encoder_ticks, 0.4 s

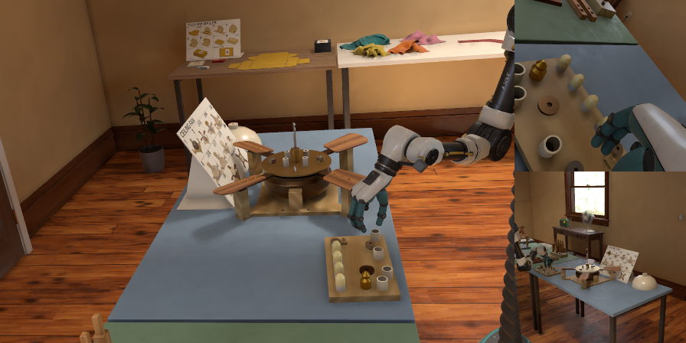R joints 11 8 96 -2 -71 16, 503 -305 847, 0 0 -100, 97 -26 0, 36, tips 15 21 124, 24 72 125, 6 72 125, -10 40 66, -21 39 60. Torso joints 400. Base. Camera 1436 533 1524, -54 -75 -38, -79 61 -9
2173,2144,3141,2031,1241,2232,36,15,21,124,24,72,125,6,72,125,-10,40,66,-21,39,60,400,0,0,2048

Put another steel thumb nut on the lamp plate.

2160,2137,3067,2027,1334,2231,36,15,21,124,24,72,125,6,73,125,-10,40,66,-21,39,60,400,0,0,2048
